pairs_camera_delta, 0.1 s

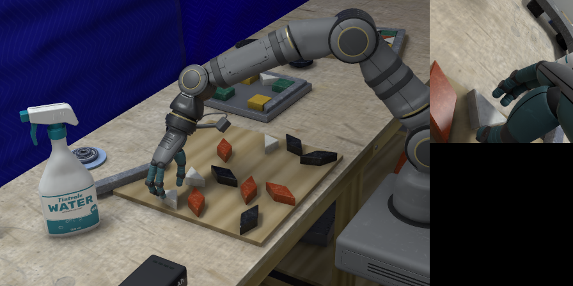R -90 88 1394, 4 87 49, -70 37 -61, 38, tips 12 14 105, 20 65 106, 5 65 105. Base. Camera 802, -4 -87 -49

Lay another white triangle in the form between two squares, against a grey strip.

position x=+1 y=+10 z=+6 grip=-1 thumb thumb_x=+0 thumb_y=+0 thumb_z=+0 index index_x=+0 index_y=+0 index_z=+0 middle middle_x=+0 middle_y=+0 middle_z=+0 | base forward=+0 left=+0 turn_left=+0.0
